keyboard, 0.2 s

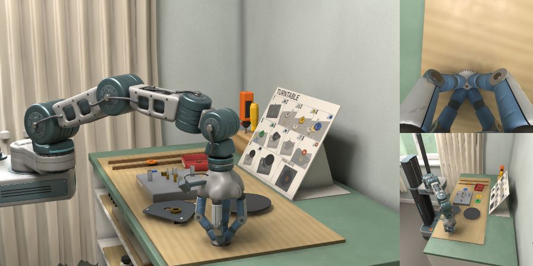R 39 547 1397, 0 100 0, 24 0 97, 9, tips 0 -15 157, 17 0 157, 0 13 157, -12 0 156. Base. Camera 578, 0 21 98, 100 2 0

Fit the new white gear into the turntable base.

> a3 r18 w9 x9
